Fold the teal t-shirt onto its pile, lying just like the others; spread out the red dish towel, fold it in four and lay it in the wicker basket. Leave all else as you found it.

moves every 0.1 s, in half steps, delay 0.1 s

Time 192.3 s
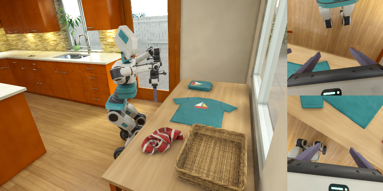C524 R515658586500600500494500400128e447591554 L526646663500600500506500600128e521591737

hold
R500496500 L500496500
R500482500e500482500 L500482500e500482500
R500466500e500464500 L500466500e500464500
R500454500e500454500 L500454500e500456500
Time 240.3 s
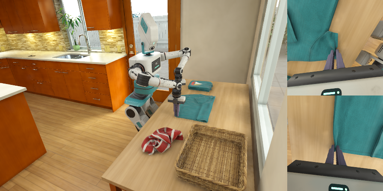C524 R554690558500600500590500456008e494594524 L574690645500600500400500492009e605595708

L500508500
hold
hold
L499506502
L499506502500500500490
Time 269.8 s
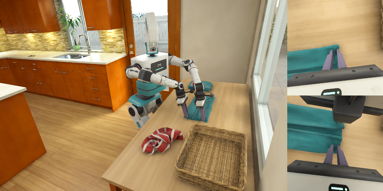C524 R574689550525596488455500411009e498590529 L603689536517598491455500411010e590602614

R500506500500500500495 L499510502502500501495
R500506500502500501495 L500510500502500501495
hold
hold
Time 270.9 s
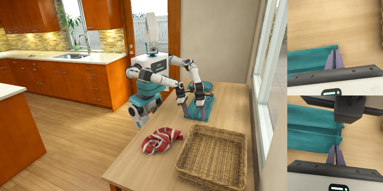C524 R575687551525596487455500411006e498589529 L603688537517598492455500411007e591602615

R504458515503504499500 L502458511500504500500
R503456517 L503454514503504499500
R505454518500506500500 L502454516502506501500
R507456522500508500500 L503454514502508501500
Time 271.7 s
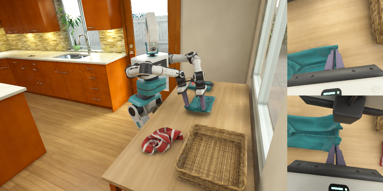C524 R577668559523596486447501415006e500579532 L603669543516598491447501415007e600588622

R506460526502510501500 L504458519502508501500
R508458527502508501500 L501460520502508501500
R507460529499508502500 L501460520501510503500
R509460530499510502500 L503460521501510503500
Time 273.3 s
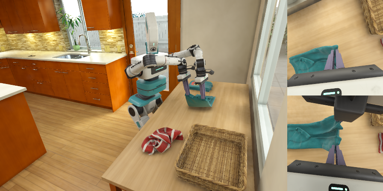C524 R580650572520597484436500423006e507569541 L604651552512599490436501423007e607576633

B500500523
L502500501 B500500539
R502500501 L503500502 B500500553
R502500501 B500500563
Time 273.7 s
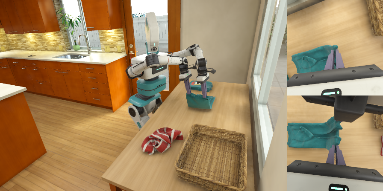C524 R585650577521597485441500419006e514569542 L610651559513599491441501419007e608576639

L501500503 B500500568
R501500503 B500500568
B500500563
R500500500 B500500555
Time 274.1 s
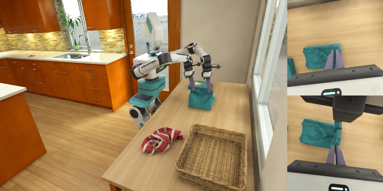C524 R598650596523597489458500409006e535569546 L627651583514599494458500409007e608576661

B500500543
L499500497 B500500527
R499500497e497494501 B500500511
R498500496 L498500496
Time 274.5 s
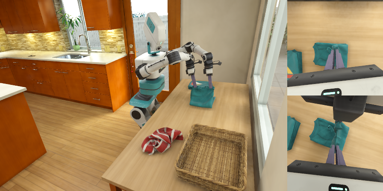C524 R604650609524597492470500404006e549569552 L635651600515599496470500404007e606576675

hold
hold
hold
R500500500 L500500500
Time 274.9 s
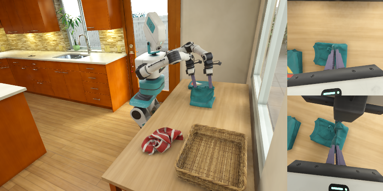C524 R604650609525597493471500404006e549568552 L634651600515599496471501404007e606576675

hold
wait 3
R503504507 L504502505
R507508514500502500500 L507506512499502502500
R515512525500504500500 L511512520497504501500
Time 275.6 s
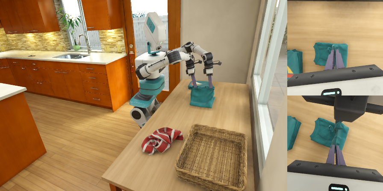C524 R605651610524597493470500404006e549568552 L635651600515599496470501404007e606576675

R519516530500504500500 L515516525497504501500
R520522535499506502500 L517522531497506501500
R522526539499506502500 L519526532496506502500
R524528540500506500500 L519528532496506502500
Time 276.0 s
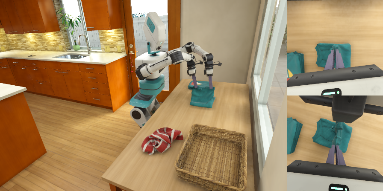C524 R609655617523597491466499406006e554570559 L638655606514599493466498406007e608578682

R521530536500506500500 L519528532496506502500
R520530535500506500500 L517530531497506501500
R518532534500506500500e520516542 L517532528497506501500
R517534531500506500500 L515534525496506502500
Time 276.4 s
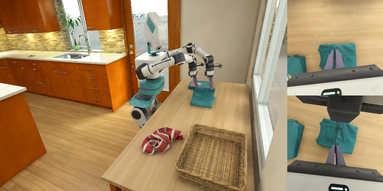C524 R613662625522597490462499408006e560575569 L642662613513599490462495408007e611581690

R519536530 L516536523496506502500
R517538528501504498500 L516538523496504502500
R515540527501504498500 L513540523494504501500
R515542525501504498500 L513542521494504501500
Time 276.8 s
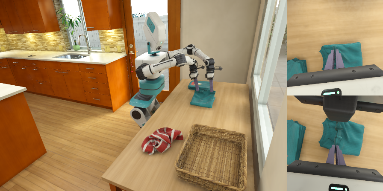C524 R617670631521597489458499409006e564580577 L645670618510598486458492409007e613586696

R515544525 L513544521495504504500
R513542521501502498500 L512542518496504502500
R510536517501502498500 L510536514494502501500
R507528512e505514518 L506528509
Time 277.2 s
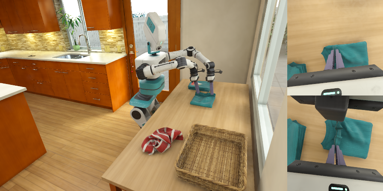C524 R620679636522597489456499410006e567587583 L648679622508598482456488411007e614592701

R504520508502502501500 L505520506497502501500
R502510504
R501504503500500500500 L502502501
R500498500
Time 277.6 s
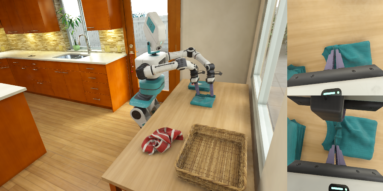C524 R621683638521597489455500410006e567590586 L649683623508598480455486412007e615595703

L500500500
hold
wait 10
R502500501500500500512 L500500500500500500511
R504500505503500499500 L502500504503500499500
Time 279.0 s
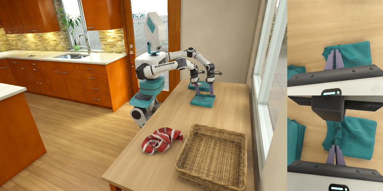C524 R620682637522597489456500410006e567590586 L649683623508598480455486412007e615595703

R503500509507500497530 L506500509504500498529
R505500511508500496500 L507500512504500498500
R505500511505500496500 L504500512504500498500
R505500506 L503500507503500499500
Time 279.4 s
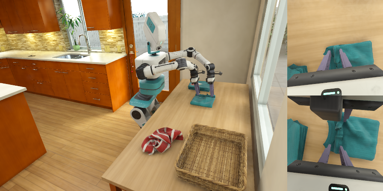C524 R621682639523597493456504410036e567590585 L649683625509598483455488412036e615594703

hold
L500500500
hold
hold
R502492504503500499503 L502490504501500498503
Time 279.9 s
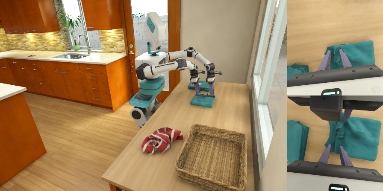C524 R622682640524597493456505411036e567590585 L650683626509598484455490411036e615594703

R502482508504498498506 L504480508504498498506
R502472508504498498500 L503472509504498498500
R501466506504500498500 L501468506504500498500
R494466491500500500500 L494464491505500496500
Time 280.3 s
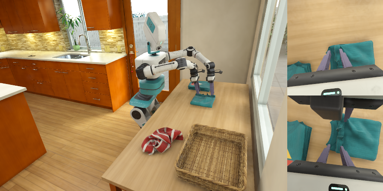C524 R622679641525597496457507410042e567589584 L650679627511598486455492411042e614592703

R484468474496500502500 L485466473505500496500
R476468457493500503500e486464471 L476468457505500496500e494472455
R468472447493500503500e483462462 L470474448505500496500
R466480440493502503500e481468456 L466480443505500496500
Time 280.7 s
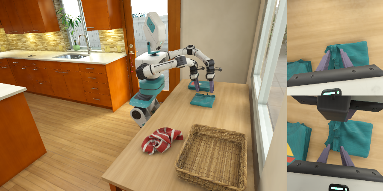C524 R619672636525597494457505410042e565583580 L648672622513599489455496411042e613587698

R466486440493502503500 L466486440504498498500
R469494445 L469492443
R472502449497500501500 L470500448501500498500
R472508452 L472508452
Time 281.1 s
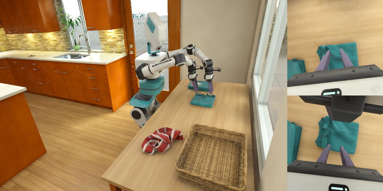C524 R612668624524597490456501410042e561577569 L640668610515599492456500410042e611584686

R472512452 L472512452
R473518450e481494460 L472518452
R472522452 L472522452
R474524456 L473526458
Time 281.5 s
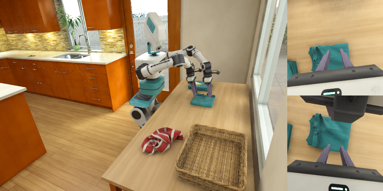C524 R606671613524597489456501410042e557576560 L634671599516598493456500410042e609586675

R479524464 L477524463
R485522473 L485522473
R489516480 L489516480
R495508489 L494508491
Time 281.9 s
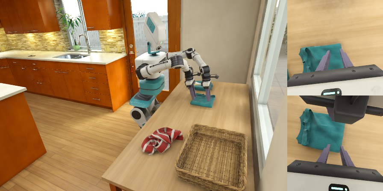C524 R602676605524597489456501410042e554577553 L629676591516598493456500410042e606590667

hold
R500500500 L502500501
hold
hold
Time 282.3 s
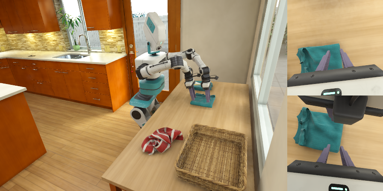C524 R601677603523597489456501410042e554577552 L629677590516598492456500410042e606591666

R500504500 L500504500
R500508500 L500508500
R501514498 L499514497
R503518499 L499518497
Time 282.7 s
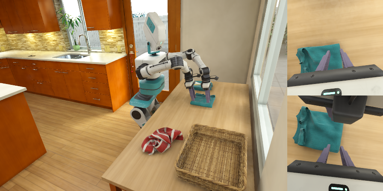C524 R601678603523597489456501410042e554578552 L629678590516598492456500410042e606591666

R501524498 L499522497
R500526500499500502500e509508508 L499526497
R500524500 L499524497
R501520498 L499520497
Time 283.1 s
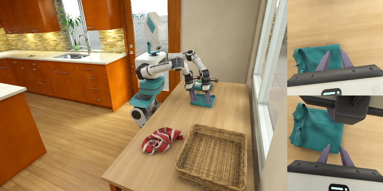C524 R601683603523597489456500410042e555580553 L629683589516598492456500410042e606594665

R501514498 L499516497
R501510498500502500500 L501512498
R500506500
hold
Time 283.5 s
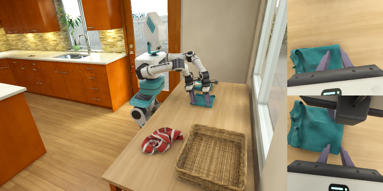C524 R601686603523597488455500411042e556582553 L629686589516598492456500410042e606596664

hold
L500500500
R500502500 L500502500
R501504498 L500506500
R503504499 L501508498
R503504499 L501508498
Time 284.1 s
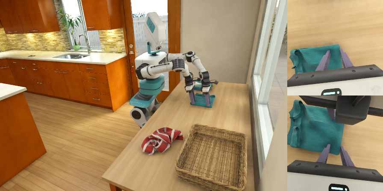C524 R601687603523597488455500411042e557583553 L629687589516598492456500410042e606596664

R500504500 L500508500
L502508501
R500504500 L503508499
L501508498
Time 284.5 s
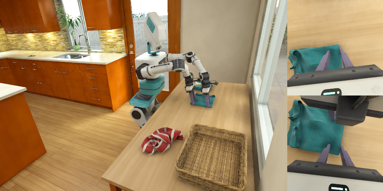C524 R602687603523597488455500411042e557583554 L629688588516598492456500410042e606597664

hold
hold
hold
R501504498
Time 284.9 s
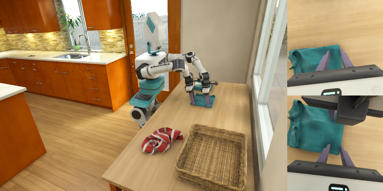C524 R602687603523597489455500411042e557583554 L629688588516598493456501410042e605598663

L501508498
R501504498
R503504499 L500508500
hold
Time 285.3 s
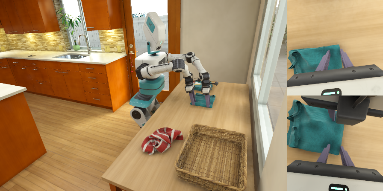C524 R602688603523597489455500411042e557583553 L629688588516598493456501410042e605598663

R501506498
hold
hold
hold
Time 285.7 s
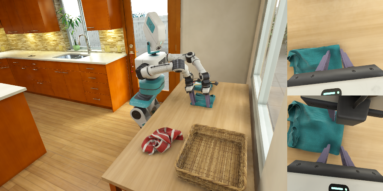C524 R602688603523597489455500411042e557584553 L629688588516598493456501410042e605598663

R501504498500500500493 L501508498499500502493
hold
R501506498 L500510500
hold
L498508499
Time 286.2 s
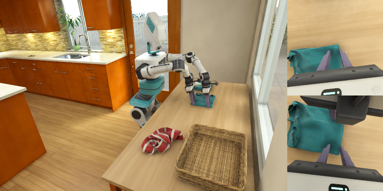C524 R602688603523597489455501411042e557584553 L629688589516598493456501410036e605598663

hold
R501506498497500501492 L499508497499502502492
hold
R501508498499500502491 L498510499499500502492
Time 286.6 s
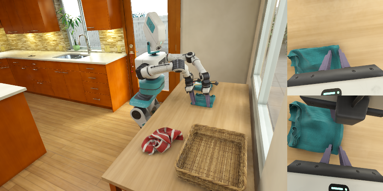C524 R602688603523597489455500411029e557584553 L629688589516598493456501410029e605598663

hold
R498506499500500500493 L498510499497500501490
hold
R499508497499500502492 L498510499499500502493
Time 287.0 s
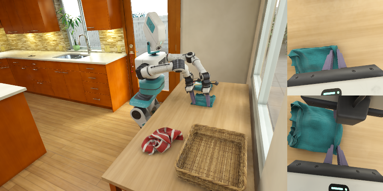C524 R602688603524597489455500411015e557584554 L629688588516598492456500410015e606598663

R499508497499500502493
R498506499 L498510499502500501495
L498510499500502500495
hold
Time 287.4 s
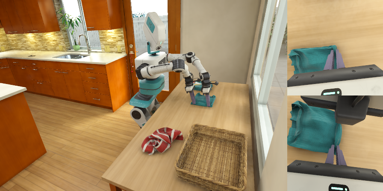C524 R602688603524596488455500411009e557584554 L629688588516598492456500410009e605598663

R500508500501500503495 L500510500499500502500
R498508499501500503495
R498506499500500500495
R500506500500500500500
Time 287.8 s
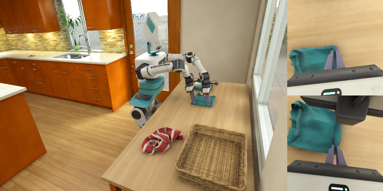C524 R602688603523597488455500411009e557584554 L629688588516598492456500410009e605598663

hold
hold
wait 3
R500500500 L499504502
R499492502 L499496502
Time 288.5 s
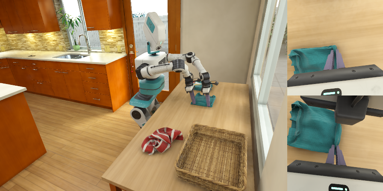C524 R602688603523596488455500411007e557584554 L629688588516598492456500410009e606598663

R499482502 L501484503
R501470503 L504470505
R502460504 L504460505
R501456506 L503456507
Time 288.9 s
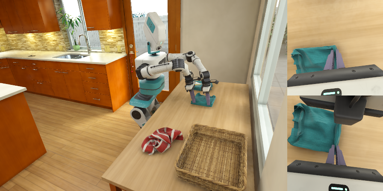C524 R602684603523597488455500411006e556582553 L630685589515598492456500410009e606596665

R503456507 L504454508
R503456507 L506454509
R504456508e491474506 L505456511
R505456511e493474510 L505456513
